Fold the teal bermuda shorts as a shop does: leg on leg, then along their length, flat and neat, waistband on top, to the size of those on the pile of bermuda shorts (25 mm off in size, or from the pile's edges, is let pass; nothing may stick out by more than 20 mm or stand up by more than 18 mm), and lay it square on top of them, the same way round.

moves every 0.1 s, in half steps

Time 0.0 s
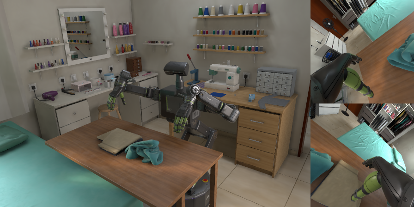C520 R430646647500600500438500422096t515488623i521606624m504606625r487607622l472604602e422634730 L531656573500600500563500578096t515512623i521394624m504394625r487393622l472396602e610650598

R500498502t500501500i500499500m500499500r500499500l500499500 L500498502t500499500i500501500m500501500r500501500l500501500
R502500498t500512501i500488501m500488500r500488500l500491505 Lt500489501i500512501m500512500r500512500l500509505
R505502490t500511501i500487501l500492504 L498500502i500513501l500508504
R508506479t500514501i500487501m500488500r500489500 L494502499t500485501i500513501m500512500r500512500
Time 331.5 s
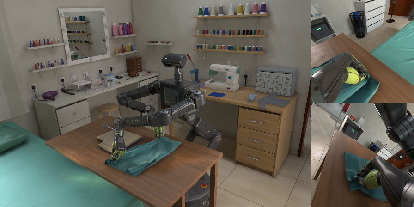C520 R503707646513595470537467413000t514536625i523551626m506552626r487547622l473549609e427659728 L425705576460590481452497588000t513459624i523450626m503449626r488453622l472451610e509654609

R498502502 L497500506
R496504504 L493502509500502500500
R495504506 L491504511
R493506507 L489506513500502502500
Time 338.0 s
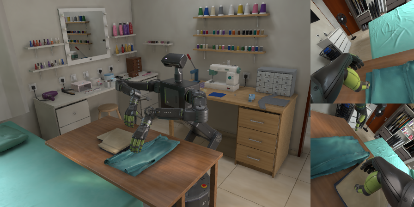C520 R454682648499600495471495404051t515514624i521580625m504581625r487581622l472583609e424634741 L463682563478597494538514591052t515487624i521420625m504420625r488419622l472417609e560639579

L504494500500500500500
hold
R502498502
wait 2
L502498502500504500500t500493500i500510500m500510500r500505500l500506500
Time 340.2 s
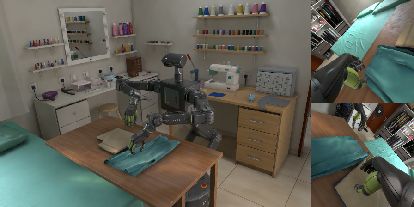C520 R454682647498600495471495404051t515514624i521580625m504581625r487581622l472583609e424633741 L465686563491599505596507526031t515476624i521430625m504430625r488429622l472427609e569642579

L502508504498538496500
L502508504498538496500
L502510504496536496500e480506502
L500512504496536496500e478504504
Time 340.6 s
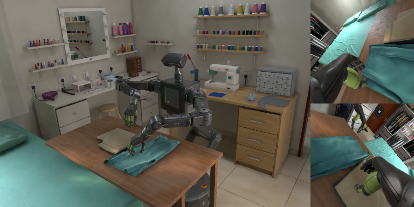C520 R454682647498600495471495404051t515514624i521580625m504581625r487581622l472583609e424633741 L466688564495600506600505502031t515476624i521430625m504430625r488429622l472427609e565644579

L500512504496536498500
L499516506496538498500
L501518506494538495500
L499522506494536495500
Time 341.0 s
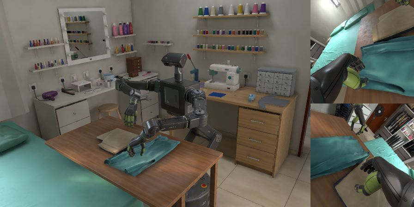C520 R454682647498600495471495404051t515514624i521580625m504581625r487581622l472583609e424633741 L466693564500600503596501471031t515476624i521430625m504430625r488429622l472427609e559646580

L499524506494534495500
L499526508494534497500
L499526508494532497500
L499522506494528497500
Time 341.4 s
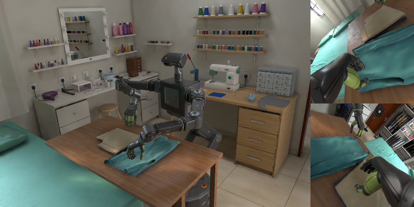C520 R454682647498600495471495404051t515514624i521580625m504581625r487581622l472583609e424633741 L465699565503600499586497449031t515476624i521430625m504430625r488429622l472427609e552649581

L500516504496522498500
L500512504498516498500
L500508504498510498500
L500502504498504500500
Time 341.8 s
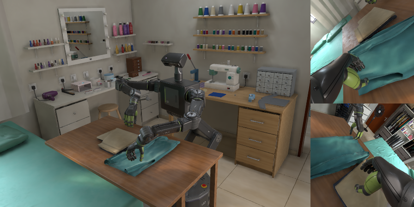C520 R454682648498600495471495404051t515514624i521580625m504581625r487581622l472583609e424633741 L465702566504600497580495440031t515476624i521430625m504430625r488429622l472427609e548650583

hold
hold
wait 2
R506500501498502496500
R512502501499504490500
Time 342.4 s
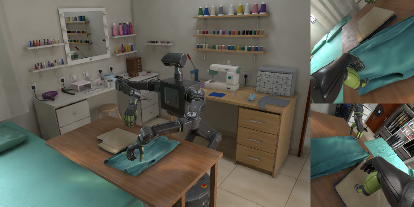C520 R454682647499600495470495405051t515514624i521580625m504581625r487581622l472583609e424633741 L465702566504600497580495440031t515476624i521430625m504430625r488429622l472427609e548650583

R520502500500506482500
R528502497501508474500
R537502496499512466500
R543502496500516458500e500510496
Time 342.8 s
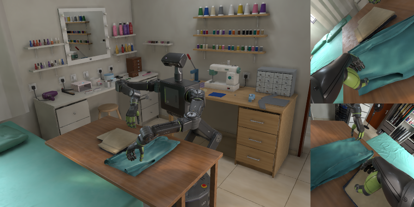C520 R461683647517598495464501407051t515514624i521580625m504581625r487581622l472583609e424636740 L465701566504600497580495440031t515476624i521430625m504430625r488429622l472427609e548650583

R549500495503518452500e500508496 Le496496500
R555494493504522444500e501512492
R561488490506526436500e499516494
R563480488509530431500e499516494
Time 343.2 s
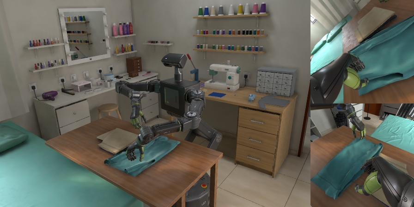C520 R474681645554584492454522414051t515514624i521580625m504581625r487581622l472583609e424638739 L465701566504600497580495440031t515476624i521430625m504430625r488429622l472427609e548650582

R562472484512534425500e499524494
R558462480514538417500e499524490
R555456477521540412500e501524492 L502498502e496500500
R545446474525542406500e501526492
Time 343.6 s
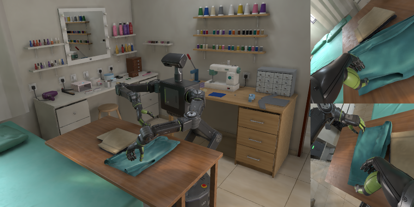C520 R488672640589541480457560432051t515514624i521580625m504581625r487581622l472583609e424642737 L465702566504600497580495440031t515476624i521430625m504430625r488429622l472427609e548649582

R533440469530542400500e501532494
R520434464536544397500e503530488
R504436460543544392500e503532490
R488438459547542388500e503532494
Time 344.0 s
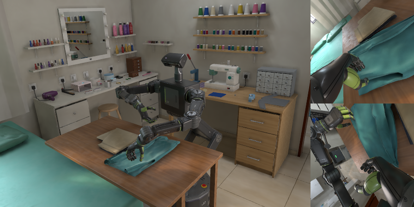C520 R492657631586480452501593463051t515514624i521580625m504581625r487581622l472583609e424648735 L465701566504600497580495440031t515476624i521430625m504430625r488429622l472427609e548649582

R472446455550540384500e505536490
R459450452550538382500e505532490
R453450447543534388500e506526482
R450448439532534401500e507516471
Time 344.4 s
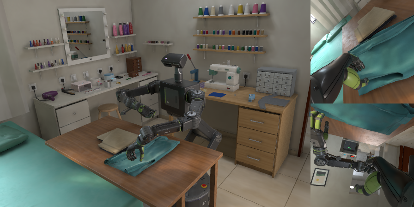C520 R482645618535451420568572486051t515514624i521580625m504581625r487581622l472583609e425654732 L465702566504600497580495440031t515476624i521430625m504430625r488429622l472427609e548649582

R448450433522534416500e508506461
R447462430522536424500
R444482434527536428500
R448504440531534429500
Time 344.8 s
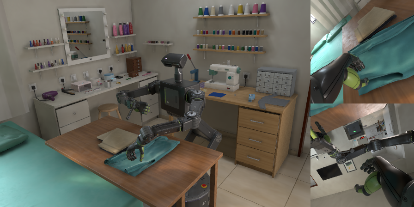C520 R468638602485463408593527474051t515514624i521580625m504581625r487581622l472583609e427654724 L465702565504600497580495440031t515476624i521430625m504430625r488429622l472427609e548649582

R455524449535534433500e512500459
R466540456541532436500e514504459
R479556466546528440500e516504457
R494566477548524442500e516500459
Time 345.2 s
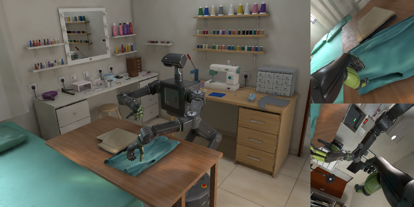C520 R459648592455506411589493455051t515514624i521580625m504581625r487581622l472583609e430654715 L465701566504600497580495440031t515476624i521430625m504430625r488429622l472427609e548649582

R507572489552520447500e516496461
R514572499553518449500e516494463
R511568511551518453500e513494471
R492562523549520457500e508494483
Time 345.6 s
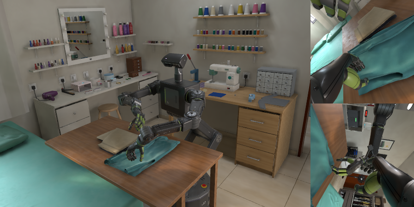C520 R461666592455556430576483438051t515514624i521580625m504581625r487581622l472583609e433654708 L465702565504600497580495440031t515476624i521430625m504430625r488429622l472427609e548649582

R473554533546522458500e500494498
R464544541544520460500e498496504
R470536543542518462500e497498506
R479526544538514464500
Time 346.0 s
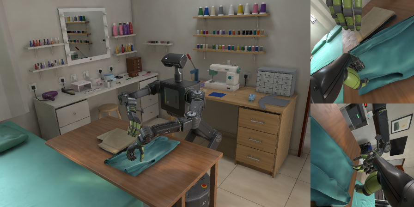C520 R456677599465583456563486424051t515514624i521580625m504581625r487581622l472583609e433653708 L465702566504600497580495440031t515476624i521430625m504430625r488429622l472427609e548649582

R490520543533512467500
R494512540527508471500
R498508536525506472500
R501504532521504474500
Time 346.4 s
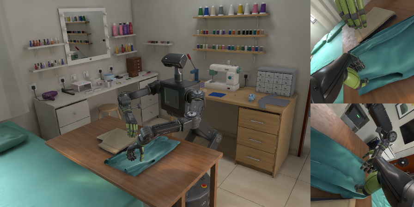C520 R454682609487598482554492416051t515514624i521580625m504581625r487581622l472583609e432653709 L465701566504600497580495440031t515476624i521430625m504430625r488429622l472427609e548649582

R503498528518502478500
R504498524514500483500
R504496519509500487500
R503496514507502491500
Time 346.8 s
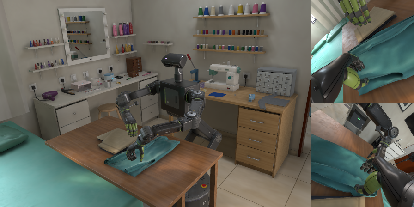C520 R455682614500600493552494415051t515514624i521580625m504581625r487581622l472583609e432653709 L465702566504600497580495440031t515476624i521430625m504430625r488429622l472427609e548649582

R501496510505502494500
R499498506502500498500
R500498504
hold
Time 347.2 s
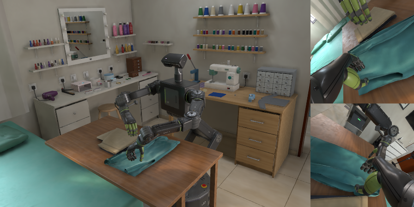C520 R456682615502600496552495415051t515514624i521580625m504581625r487581622l472583609e432653709 L465702566504600497580495440031t515476624i521430625m504430625r488429622l472427609e548649582

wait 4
R500496504
hold
hold
hold
R502504500t500505500i500495500m500495500r500495500l500495500
R504510496500498500500 L502498502500502500500
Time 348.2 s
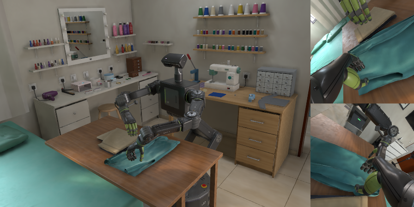C520 R455682615502600496552495415050t515515624i521579626m504580625r487580622l472582609e432653709 L465701566504600497580495440031t515476624i521430625m504430625r488429622l472427609e548649582

R507516493502496500500 L502498500
R509522487502496502500t500507500i500497500m500499500 L502498500500502500500
R514530483504494502500t500499500i500499500e515504475 L502498498500504500500
R514536481504492502500t499499500m500499500e517506472 L502500498
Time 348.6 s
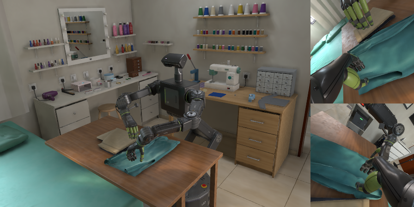C520 R457687612502600498555497416039t516521624i521574626m504576625r487576622l472578609e434655706 L466702565504600497579495439031t515476624i521430625m504430625r488429622l472427609e547649582

R512538479504492502500i500501500 L500502500500504500500
R512540481504492502500t500499500 L502504500
R510538485504492504500 L502502500498504500500
R509538489504492504500 L502504500498504500500
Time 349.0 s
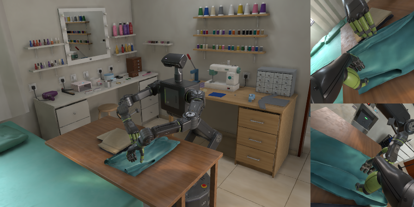C520 R460696608499600501560501420041t515518624i521575626m504575625r487576622l472578609e439657700 L466703564504600497577495437031t515476624i521430625m504430625r488429622l472427609e546650583

R507534491504492502500 L500504502500504500500
R505534494502494502500 L500506502500504500500
R502532498502496502500 L500510502
R502530500 L502516504
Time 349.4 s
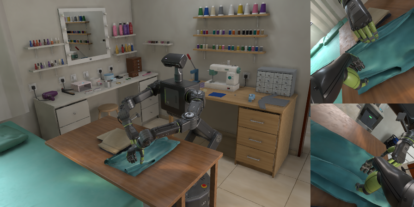C520 R461703606498600503563504422042t515518624i521575626m504575625r487576622l472578609e442660696 L466705564504600497576495435031t515476624i521430625m504430625r488429622l472427609e545651583

R502526500 L502520504
R502524502 L502524502
R502518502500500502500 L500522502
R500514502 L500516502
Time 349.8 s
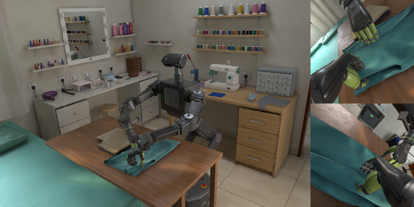C520 R461709606497600504563505423042t515518624i521575626m504575625r487576622l472578609e443663696 L466710564504600497575495435031t515476624i521430625m504430625r488429622l472427609e544653584

R500510502 L502512504
R500506502 L502508504
hold
hold
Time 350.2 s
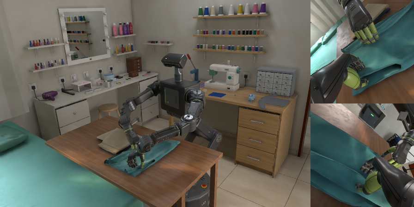C520 R461711606497600504563505423041t515518624i521575626m504575625r487576622l472578609e444664696 L466712564504600497575495435031t515476624i521430625m504430625r488429622l472427609e544655584

hold
hold
hold
L500496504
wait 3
R502498504t500504500i500495500m500496500r500494500l500494500 Lt500496501i500503501m500505500r500506500l500505500
R500500504498500498500 L500496504
R500500504496500496500t500504500i500494500m500496500r500494500l500494500 L497496506t500495500i500504500m500505500r500506500l500505500
